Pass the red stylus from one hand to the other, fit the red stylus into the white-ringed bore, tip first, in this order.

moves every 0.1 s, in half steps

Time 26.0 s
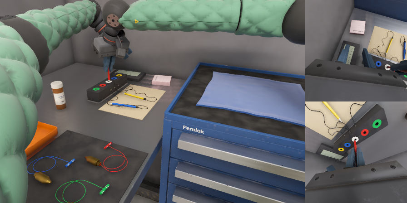C528 R460566435474591533422500437006e597511382 L478560465566575497478515404040e440522338

R502508498
R502508498
R504508498
R502496498500500500500 L502496492
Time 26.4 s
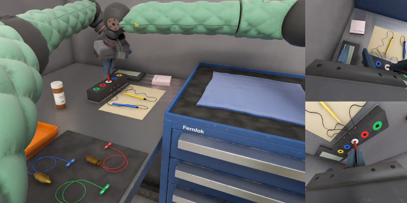C528 R460568435473590533422500437006e597513383 L477560465566575497478515404040e441522338

hold
hold
hold
R504496498
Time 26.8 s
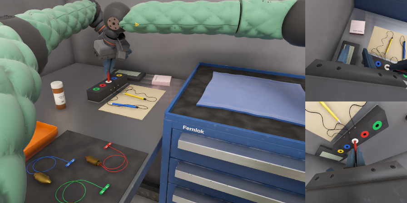C528 R460568435473590533422500437006e598513383 L478560465566575497478515404040e440522338

L502496494
hold
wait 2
R502500498502500498500
R500502496
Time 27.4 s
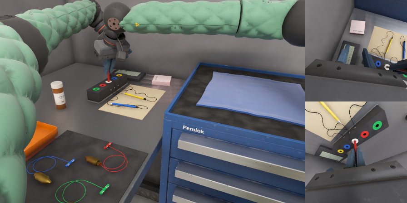C528 R460568435473590534422500437006e598513383 L477560465566575497478515404040e440522338

R500506496
R500508498
R502508498
R502508496
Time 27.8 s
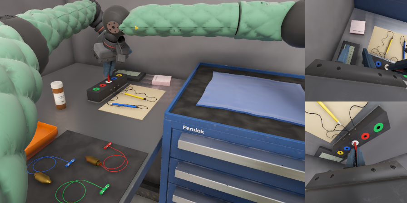C528 R460570435473590534422500437006e597514383 L478560465566575497478515404040e440522338

R502508498
R502508498
R502508498
R502508498
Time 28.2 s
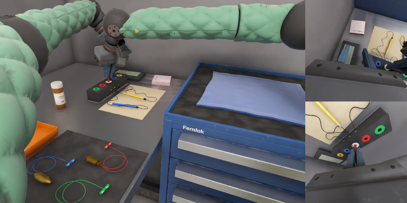C528 R460572435473590534422500437006e597515383 L477560465566575497478515404040e440522338

R502508498
R502506496
hold
R502498498 L502496492
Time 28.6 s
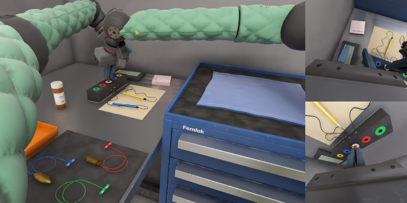C528 R460573435473590535422501437006e597515383 L478560465566575497478516404040e440522338

hold
hold
L502496494
hold
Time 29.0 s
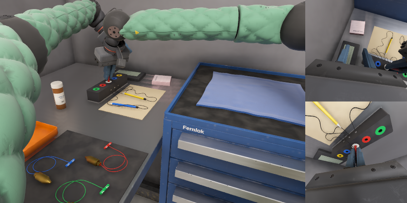C528 R460573435473590534422500437006e597515383 L478559465566575497478515404040e440522338

hold
hold
R500498498500500500516
hold
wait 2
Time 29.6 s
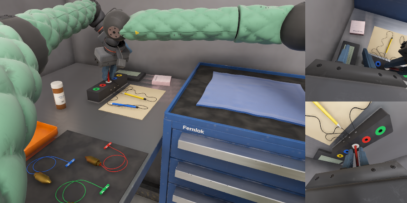C528 R460573435473590534422500437022e597515383 L478559465566575497478515404040e440522338

R502496496
hold
R502488496500500500518
R502478496
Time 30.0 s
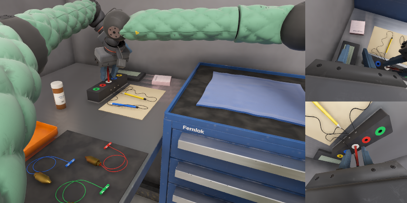C528 R460573435473590534422500437040e597515383 L478559465566575497478515404040e440522338

R506456492
R509434488
R511414487
R511404485
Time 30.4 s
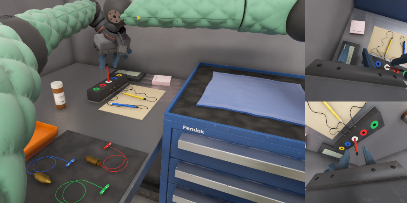C528 R462560433473590534422500437040e600508382 L478560465566575497478515404040e440522338

R511406485
R511410487
R511430489
R506452492
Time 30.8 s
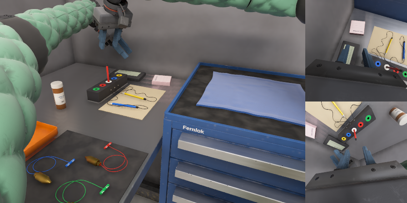C528 R464541430473590534422500437040e602499381 L478559465566575497478515404040e440522338

R504472494
R502486496
hold
hold
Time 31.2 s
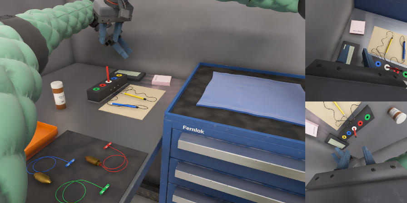C528 R464538430473590534422500437040e602498380 L478560465566575497478515404040e440522338

hold
hold
R500496496
hold
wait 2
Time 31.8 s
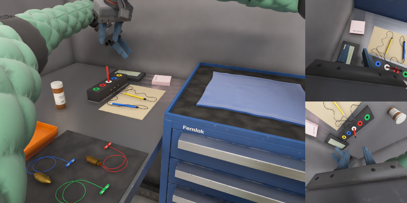C528 R464538430473590534422500437040e602498380 L478559465566575497478515404040e440522338

hold
hold
hold
hold
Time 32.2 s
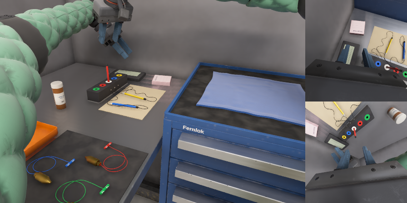C528 R464538430473590534422500437040e602498380 L478559465566575497478515404040e440522338

hold
hold
hold
hold
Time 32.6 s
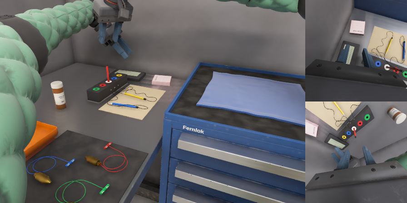C528 R464538430473590534422500437040e602498380 L478559465566575497478515404040e440522338

done
